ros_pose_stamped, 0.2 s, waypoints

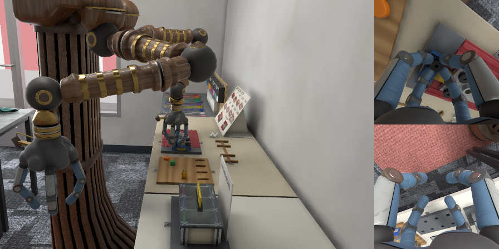R 48 -721 198, 0 0 -100, 94 34 0, 60, tips 0 -40 179, 40 0 179, 0 40 179, -40 0 179. L 368 147 56, 0 0 -100, -97 26 0, 24, tips 0 21 179, 22 0 178, 0 -22 179, -22 0 178. Base. Camera 349 -1459 644, 5 96 -29, 100 -3 5
right_pose: {position: {x: 0.0477, y: -0.7208, z: 0.1982}, orientation: {x: 0.573, y: 0.820, z: 0.001, w: 0.000}}
right_gripper: {position: 0.0598}
right_thumb: {thumb_x: 0.0000, thumb_y: -0.0398, thumb_z: 0.1787}
right_index: {index_x: 0.0396, index_y: 0.0000, index_z: 0.1788}
right_middle: {middle_x: 0.0000, middle_y: 0.0396, middle_z: 0.1787}
right_ring: {ring_x: -0.0397, ring_y: 0.0000, ring_z: 0.1788}
left_pose: {position: {x: 0.3681, y: 0.1472, z: 0.0561}, orientation: {x: -0.610, y: 0.792, z: 0.000, w: 0.001}}
left_gripper: {position: 0.0238}
left_thumb: {thumb_x: 0.0000, thumb_y: 0.0215, thumb_z: 0.1785}
left_index: {index_x: 0.0220, index_y: -0.0002, index_z: 0.1781}
left_middle: {middle_x: 0.0002, middle_y: -0.0219, middle_z: 0.1787}
left_ring: {ring_x: -0.0216, ring_y: 0.0000, ring_z: 0.1782}
base: {forward: 0.0000, left: 0.0000, turn_left: 0.000}

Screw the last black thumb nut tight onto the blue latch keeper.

right_pose: {position: {x: 0.0476, y: -0.7208, z: 0.1982}, orientation: {x: 0.573, y: 0.820, z: 0.001, w: 0.000}}
right_gripper: {position: 0.0597}
right_thumb: {thumb_x: 0.0000, thumb_y: -0.0394, thumb_z: 0.1790}
right_index: {index_x: 0.0396, index_y: 0.0000, index_z: 0.1794}
right_middle: {middle_x: 0.0000, middle_y: 0.0396, middle_z: 0.1794}
right_ring: {ring_x: -0.0396, ring_y: 0.0000, ring_z: 0.1794}
left_pose: {position: {x: 0.3689, y: 0.1471, z: 0.0579}, orientation: {x: -0.412, y: 0.911, z: 0.000, w: 0.001}}
left_gripper: {position: 0.0091}
left_thumb: {thumb_x: 0.0000, thumb_y: 0.0069, thumb_z: 0.1705}
left_index: {index_x: 0.0037, index_y: 0.0020, index_z: 0.1680}
left_middle: {middle_x: 0.0020, middle_y: -0.0018, middle_z: 0.1676}
left_ring: {ring_x: -0.0028, ring_y: -0.0021, ring_z: 0.1680}
base: {forward: -0.0001, left: 0.0000, turn_left: 0.000}
